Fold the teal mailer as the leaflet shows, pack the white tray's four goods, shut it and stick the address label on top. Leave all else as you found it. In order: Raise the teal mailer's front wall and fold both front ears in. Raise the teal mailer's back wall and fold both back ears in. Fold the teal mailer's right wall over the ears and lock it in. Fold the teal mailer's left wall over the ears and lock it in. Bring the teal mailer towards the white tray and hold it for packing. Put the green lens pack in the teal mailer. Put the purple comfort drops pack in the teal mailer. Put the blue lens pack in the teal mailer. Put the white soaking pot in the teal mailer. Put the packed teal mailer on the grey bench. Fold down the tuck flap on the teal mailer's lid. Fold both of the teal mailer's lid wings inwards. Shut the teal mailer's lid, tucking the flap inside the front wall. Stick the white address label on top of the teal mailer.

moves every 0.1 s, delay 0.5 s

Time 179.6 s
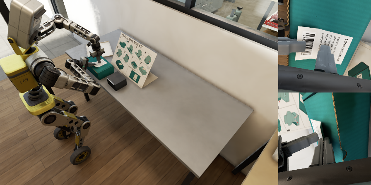C547 R409731538566547558464588469000e423716455 L418731545500600500575500566000e353650564

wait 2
R501500500
L500502500
L500506500
L500508500
L500508500
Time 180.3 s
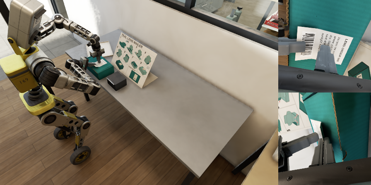C547 R410731538566547558465588469000e423716455 L418731545500600500575500566000e353650564

L500506500
L500506500
L500507500
hold
hold
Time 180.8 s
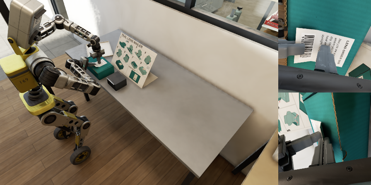C547 R410731538566547558465588469000e423716455 L418733545500600500575500566000e353652564

R500498500500500500510
R500497499
hold
R497497497 L500506500
R492496493
R489496489500500500520
R494493483499500500500
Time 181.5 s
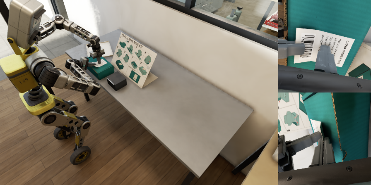C547 R410730538566547559465588469009e424716455 L418733545500600500575500566000e353652564

R502490477499500501500
R510487472499500502500
R514487472498500502500
R511492482
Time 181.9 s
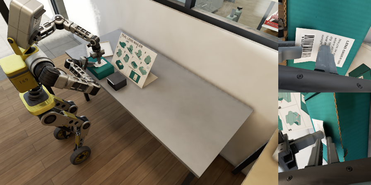C547 R408729537566547559465588469010e423716455 L418733545500600500575500566000e353652564

hold
R501500500500501500500
hold
hold
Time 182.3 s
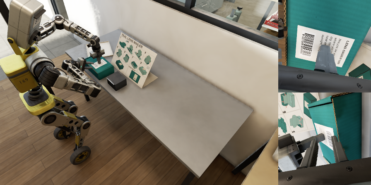C547 R408725527565549558464587468030e426716450 L418733545500600500575500566000e353652564

hold
hold
hold
R501501501
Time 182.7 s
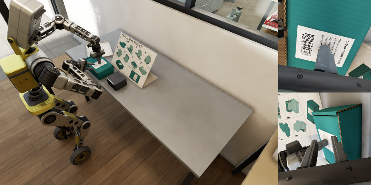C547 R411723522565550557463587467030e429715446 L418733545500600500575500566000e353652564

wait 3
R518493488494500506500 L500501500
R535485476489500513500e525484476 L500496500500501500540
R541480470488500515500 L498492498501501499540
R538480470488500514500 L496491497502500498540
R532482474489500512500 L497496498501500499527
R526486480491500510500e515481482 L499502499500500500500
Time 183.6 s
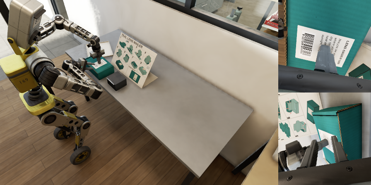C547 R411723523565550557463587467030e429715447 L418733545500600500575500566000e353652564

R515493489495500506500e511486489 L500506500
L500508500
L500509500
L501509500
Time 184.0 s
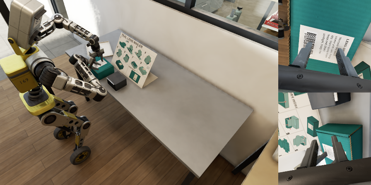C547 R427715511553570547447571454030e439708436 L417731545502600501575498566056e352650564

L500507500
L500507500
hold
hold
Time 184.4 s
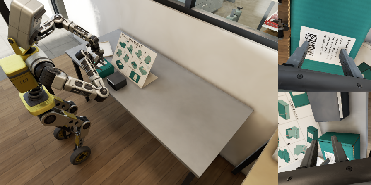C547 R434712506546579541441562448030e443703430 L417733544502600501575498566067e352651564

L498484504499500502514e496490501
L494464510498500502500e488479505
R500499500 L482457519498500501500e475475513
L468466526
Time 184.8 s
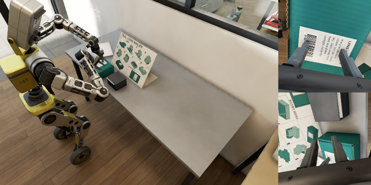C547 R434712506547579541441562448030e443703431 L417734544502600502575497566067e352651564

L461472531
L461475531
L466479526e461489513
L474484520e471491507
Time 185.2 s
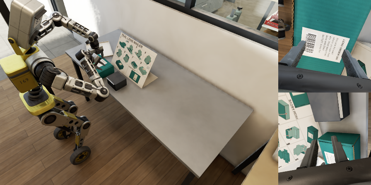C547 R434712506546579541441562448030e443703431 L415724547501600500575499566081e350647565

L485492511
L495498504
hold
hold
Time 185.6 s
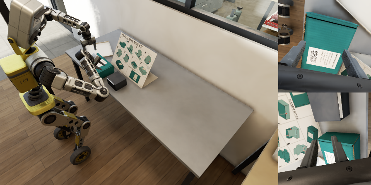C547 R434712506546579541441562448030e443703431 L398712560501600500575500566081e332640574

hold
hold
hold
hold
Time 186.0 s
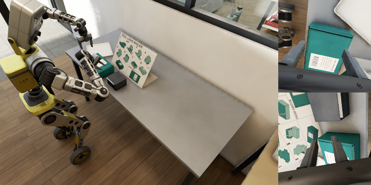C547 R434712506546579541441562448030e443703431 L393709564500600500575500566081e324638575

hold
hold
hold
hold
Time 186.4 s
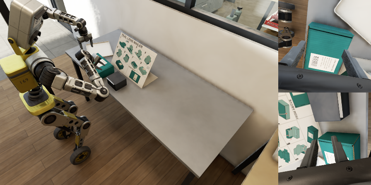C547 R434712506546579541441562448030e443703431 L393709564500600500575500566081e324638575

hold
hold
hold
hold
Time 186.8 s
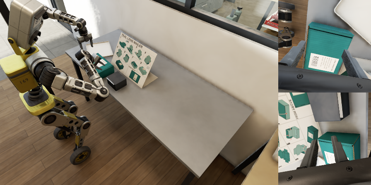C547 R434712506546579541441562448030e443703431 L393709564500600500575500566081e324638575

done
